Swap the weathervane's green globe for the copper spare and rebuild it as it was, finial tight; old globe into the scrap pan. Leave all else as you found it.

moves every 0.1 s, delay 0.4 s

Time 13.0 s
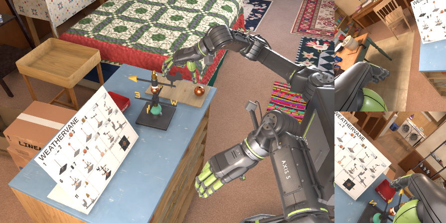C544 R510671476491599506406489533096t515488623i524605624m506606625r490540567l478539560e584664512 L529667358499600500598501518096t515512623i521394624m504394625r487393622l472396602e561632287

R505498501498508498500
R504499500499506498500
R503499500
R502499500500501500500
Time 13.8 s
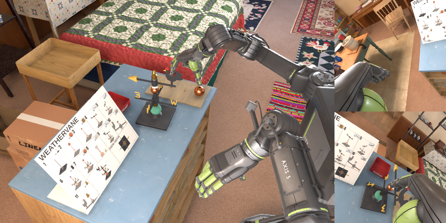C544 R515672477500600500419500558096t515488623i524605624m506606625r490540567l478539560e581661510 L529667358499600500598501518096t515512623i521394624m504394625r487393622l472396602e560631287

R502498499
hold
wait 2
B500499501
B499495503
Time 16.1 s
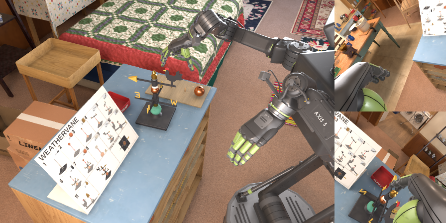C544 R506672498500600500405500531096t515488623i524605624m506606625r490540567l478539560e557661552 L554667388499600500588501547096t515512623i521394624m504394625r487393622l472396602e608631334

B490436547
B490439545
B490441543
B491444540
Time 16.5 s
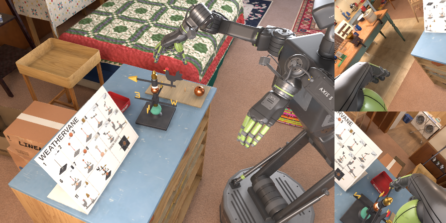C544 R499672507500600500401500517096t515488623i524605624m506606625r490540567l478539560e541661567 L563667406500600500580501560096t515512623i521394624m504394625r487393622l472396602e624631359

B491449538
B492454534
B493459530
B494464526
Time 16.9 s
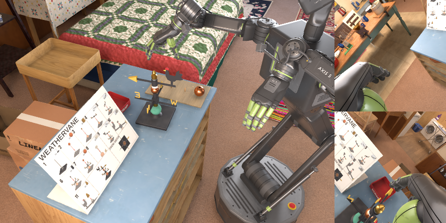C544 R491672514500600500400500504096t515488623i524605624m506606625r490540567l478539560e526661579 L568667422500600499572501570096t515512623i521394624m504394625r487393622l472396602e635631384

B494470522
B495476518
B497483513
B498489508
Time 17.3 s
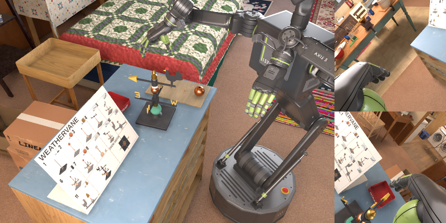C544 R485672519500600500400500494096t515488623i524605624m506606625r490540567l478539560e514661586 L571667435500600499565501576096t515512623i521394624m504394625r487393622l472396602e641632402

hold
hold
hold
R502505500t500511501i500485501m500488500e501499504
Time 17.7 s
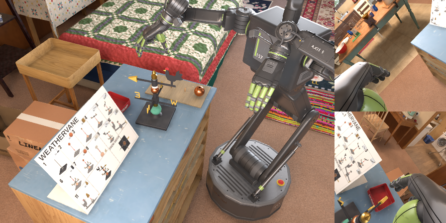C544 R482672521500600500401500489096t515488623i524605624m506606625r490540567l478539560e509661589 L572667441500600499561501579096t515512623i521394624m504394625r487393622l472396602e643632410

R501513501e502498510
R501522501t500513501i500487500m500488500e503496512
R501528500t500512500i500490500m500488500e503501513
R502531499t500513500i500490500m500488500
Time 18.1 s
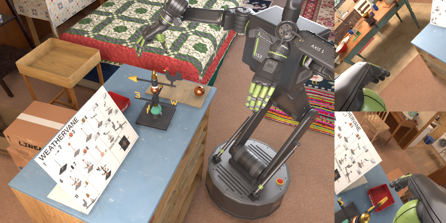C544 R482672520500600500401500489096t515488623i524605624m506606625r490540567l478539560e509661590 L572667441500600500560500580096t515512623i521394624m504394625r487393622l472396602e643631410

R502529499t500511500i500495500m500489500
R502523499t500504500i500496500m500495500
R501516500t500499500i500499500m500499500
R501507501t500510499i500493499m500495499r500500498l501500498
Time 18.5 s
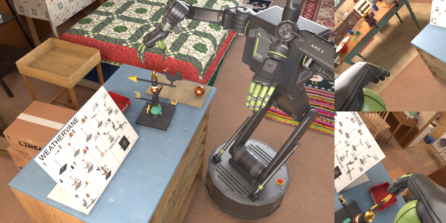C544 R482681520500600500401500489073t515502624i524589625m506592625r490540567l478539560e510661594 L572667441500600499561501580096t515512623i521394624m504394625r487393622l472396602e643632410

R501501501t500502500i500499500m500498500r500500499l501500499
Rt501513499i500494500m500493499r500501498l500500499
Rt500497500i500502500m500501500r500500501l500500501
R501500500t500504500i500495500m500495500
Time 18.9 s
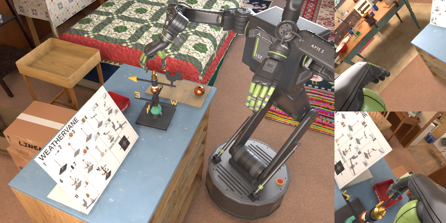C544 R482692520500600500401500489056t515510624i524581625m506582625r490540567l478539560e511666596 L572667441500600499561501580096t515512623i521394624m504394625r487393622l472396602e643632410

R501508500t499503500i500495500m500496500r500500501
R501516499t500504500i500495500m500496500
R501519499t500504500i500495500m500496500
R501517499500499500500t500503500i500495500m500496500
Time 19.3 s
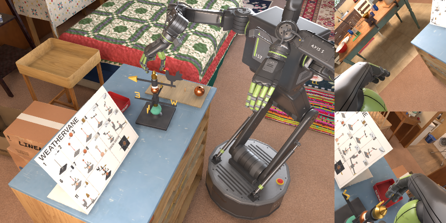C544 R482692520500600500401500489044t516518624i524577625m506578625r490540565l478539559e511666596 L572667441500600499561501580096t515512623i521394624m504394625r487393622l472396602e643632410

R502510500t500503500m500496500
Rt500503500i500495500m500496500
R501499501t500503500i500495500m500496500
R501499501500499500500t500503500i500495500m500496500
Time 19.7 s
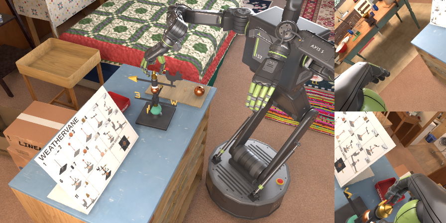C544 R482698519500600500401500489036t515521624i524572625m506573625r490540566l479539560e511668597 L572667441500600499561501580096t515512623i521394624m504394625r487393622l472396602e643632410

R501499500t500504500i500495500m500496500
Rt500504500i500499500m500496500
R501499500500499500500t500504500i500501500m500496500
Rt500504500m500501500
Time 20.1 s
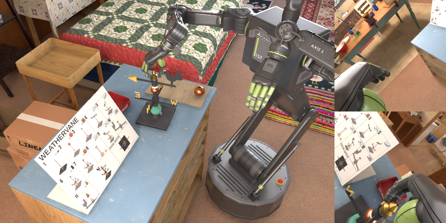C544 R482701519500600500401500488026t515525624i524565625m506567625r490540566l479539560e511669597 L572667441500600499561501580096t515512623i521394624m504394625r487393622l472396602e643632410

Rt500501500i500498500m500499500
R502499501500498500500t500510497i499493498m500495498r500500499l500500498
R501499501500491500500t501519493i498488496m500488495r500500497l501500497
R501499500500484500500
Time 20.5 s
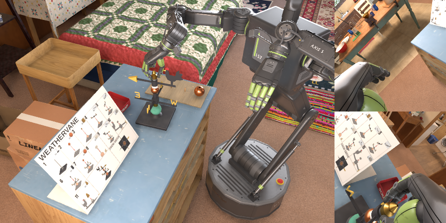C544 R482701519500600500401500486021t515529624i524564626m506565625r490540566l479539560e511669598 L572667441500600499561501580096t515512623i521394624m504394625r487393622l472396602e643632410

R501498501500481501500m500490496r500500497l501501497
R501498501499480501500r500500497
R501498500499482500500t498518494i499489497l501500498
R501498500500484500500t497521492i499488496m500490496r500500497l500500498e504496510
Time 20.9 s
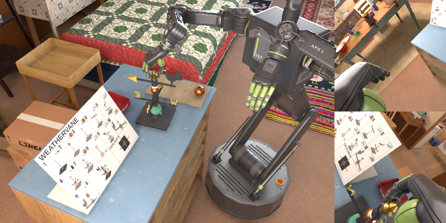C544 R482701519500600500403500477017t516531624i523562625m506564625r490540564l479539558e512669600 L572667441500600499561501580096t515512623i521394624m504394625r487393622l472396602e643632410

R502498500500487501500t496524491i498486496m500489496l500500498
R501498501499490501500t496525490i498486495m500489495r500501497l500500498
R502498501499491500500t495525490r500501497l500501498
R502498500500492500500t494525490l500501498
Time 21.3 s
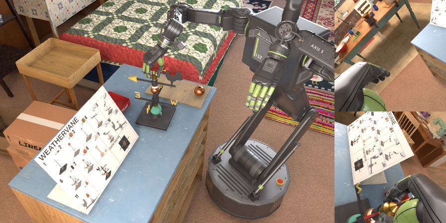C544 R482701519500600500412500452016t519531624i524562625m506562624r490540561l479540555e514669606 L572667441500600499561501580096t515512623i521394624m504394625r487393622l472396602e643632410

R502498500500492500500
R501497500500492500500t492524490r500501499l500501499
R501497500500493500500
R501497500500493501500t490523490
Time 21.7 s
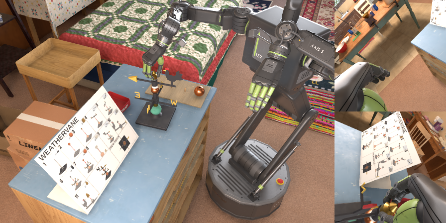C544 R482701519500600500420500441015t521532624i524563625m506562624r490541558l479540553e516669608 L572667441500600499561501580096t515512623i521394624m504394625r487393622l472396602e643631410

R501497501500491501500r499501499
R501497501500490500500
R500497501500489500500t488523491i497488496r500501499
R500497501499489500500
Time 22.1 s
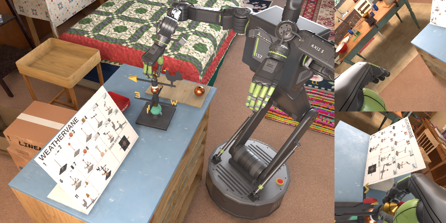C544 R482701519500600500427500432014t522533623i525561625m506562624r490542557l478541551e516669609 L572667441500600499561501580096t515512623i521394624m504394625r487393622l472396602e643631410

R501497501499493501500
Rt487523490
R500497500500499500500
Rt486522490
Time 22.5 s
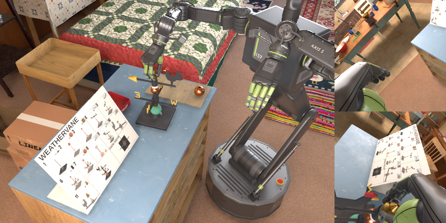C544 R482701519500600500437500422014t522533623i524561625m505562624r490542556l478542551e517669610 L572667441500600499561501580096t515512623i521394624m504394625r487393622l472396602e643631410

hold
hold
R500498501500496501500
R499498501500494501500
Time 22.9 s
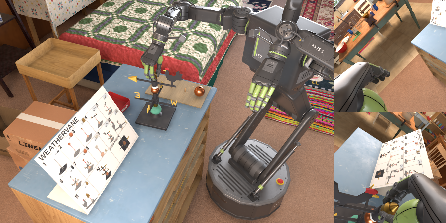C544 R483701519500600500440500420014t521533624i524561625m505563625r490543556l478542551e517669610 L572667441500600499561501580096t515512623i521394624m504394625r487393622l472396602e643631410

R498498502500493500500t491523490i498491497m500486494
R497498502500494500500
R496497502500496501500t499523491i499494498
Rt501524491
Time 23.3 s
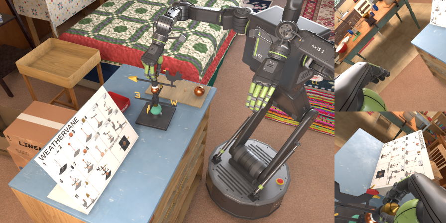C544 R483701519500600500442500418014t516532624i524560625m506564625r490543556l478542551e517669610 L572667441500600499561501580096t515512623i521394624m504394625r487393622l472396602e643631410

hold
Rt503524491
R500499501500500500500
hold
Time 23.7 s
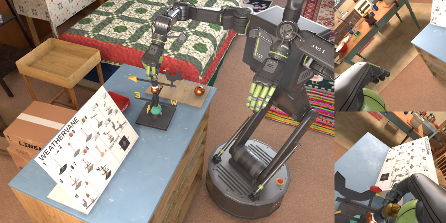C544 R484701519500600500450500413014t508532623i524557624m507565625r490543556l478542551e517670610 L572667441500600499561501580096t515512623i521394624m504394625r487393622l472396602e643631410

R500499501t504524491m499484493
hold
R501499501500500500500t506525491
hold
hold
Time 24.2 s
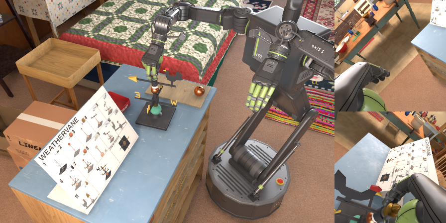C544 R484701519500600500451500413014t509532623i524557624m507565625r490543556l478542551e517670611 L572667441500600499561501580096t515512623i521394624m504394625r487393622l472396602e643631410

Rt506525491
Rt506524491
R499498501500501500500t503512497i499497499m499492497
R497498502500502500500t499500500i500500499m500500501
R496498502t499498500i500502500m500502500
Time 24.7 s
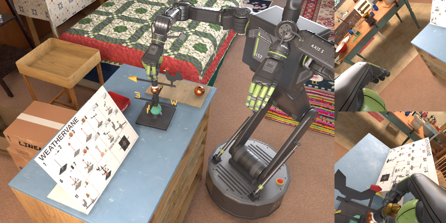C544 R484701519500600500451500413014t510532623i524557624m507565625r490543556l478542551e517670611 L572667441500600499561501580096t515512623i521394624m504394625r487393622l472396602e643631410

Rt498496500i500504500m500505500
R498499502500511500500t500492499i500510500m500509499r500499502l500499501
R500499501501527500500t502492500i500511500m500506500r500499503l501497503
R502499500501537499500t504495500i499511500m500502500r500498508l501498505
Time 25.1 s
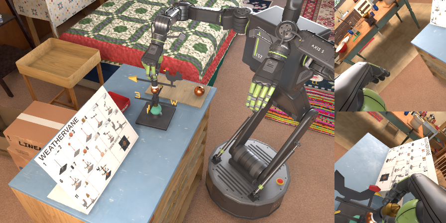C544 R483701519500600499450500413017t511530624i525559625m506565626r490543556l478542551e517670611 L572667441500600499560501580096t515512623i521394624m504394625r487393622l472396602e643631410

R503499499500541499500i499504501r500499506
R503500499500541500500i499500501
R502499499500542500500r500500502l500500502
R501499499500531500500t501501501r500500502
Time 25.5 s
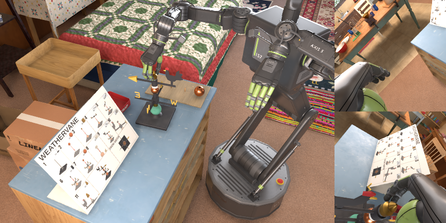C544 R482701520501600500424501435036t512522624i524572625m506573625r490541559l479539554e516669608 L572667441500600499561501580096t515512623i521394624m504394625r487393622l472396602e643631410

R501499499501515500500l500500502
Rr500500502l500500502
hold
Rt500502500i500498500m500499500
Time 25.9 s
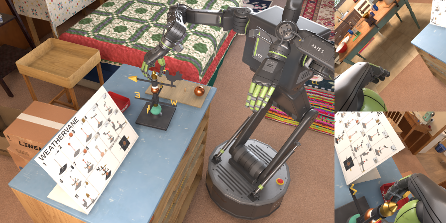C544 R482701519500600499402500481035t514522624i524572626m506572625r490541564l479539557e512670601 L572667441500600499561501580096t515512623i521394624m504394625r487393622l472396602e643631410

R501499501500499500500t500506500i500494500m500495500
Ri500494500
R501500500500499500500t500506500i500493500m500495500
Rt500505500i500493500m500495500
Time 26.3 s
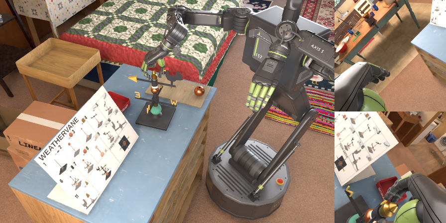C544 R482701519500600500401500488034t515523625i524572626m506572625r490540566l478539559e511670597 L572667441500600499561501580096t515512623i521394624m504394625r487393622l472396602e643631410

R501499501500499500500t500505500i500493500m500495500
Rt500500499i500498499m500495500
R502499501t501508498i499495498m500497499
R502499501500499500500t502519493i498490496m500493496r500500497l501500498
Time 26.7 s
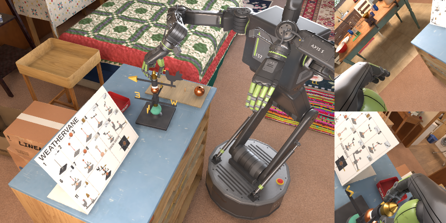C544 R482701519500600500401500487021t515529625i524564626m506566625r490540566l478539559e511670597 L572667441500600499561501580096t515512623i521394624m504394625r487393622l472396602e643631410

R502499501500494500500t503529489i498485495m499488494e502496506
R502498501500486500500t503528489i497485495l501501497
R501498501500481500500i497484494r500500497l501500497
R501498501500479501500m500487494
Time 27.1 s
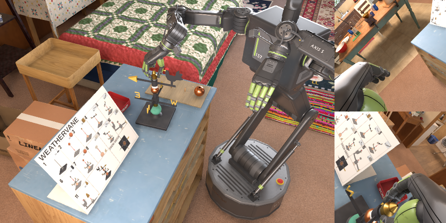C544 R482701519500600500401500486019t515530624i524563626m506564626r490540566l478539559e511670597 L572667441500600499561501580096t515512623i521394624m504394625r487393622l472396602e643631410

R501498501500481501500r500500497l500500498
R501498501499483500500r499500497l500500498
R501497501499486500500
R501497500500489501500t502526490r500501497l500501498
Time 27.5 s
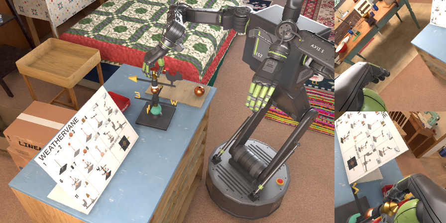C544 R482701519500600500407500462016t516532624i524562626m506564625r491540562l479539555e514669603 L572667441500600499561501580096t515512623i521394624m504394625r487393622l472396602e643631410

R501497500500491501500
R501497501500492500500
R501498501500493500500r499501498l500501499
R501498500500493500500
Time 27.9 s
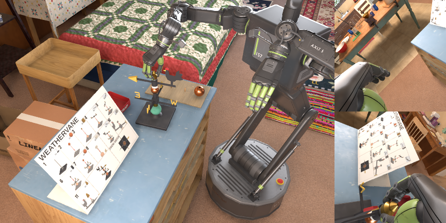C544 R482701519500600500418500443016t516532624i524562626m506564625r490540559l479540553e515669607 L572667441500600499561501580096t515512623i521394624m504394625r487393622l472396602e643631410

R501497501499493500500
R501497501499493501500
R501497500500493501500
R501497500500492500500t501526490r500501500
